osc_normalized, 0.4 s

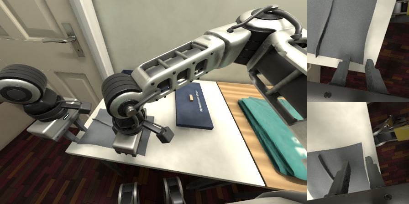R 254 29 55, 0 0 -100, -96 29 0, 29. L 311 226 54, 0 0 -100, -96 28 -1, 29. Base. Head -6 46. Camera 120 -9 382, 69 -7 -72, -11 -99 0

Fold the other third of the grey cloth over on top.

[0.003, -0.006, -0.229, 0.000, 0.000, 0.000, 0.47, -0.008, 0.006, -0.223, 0.008, 0.006, -0.007, 0.47, 0.000, 0.000, 0.000, 0.000, 0.000]
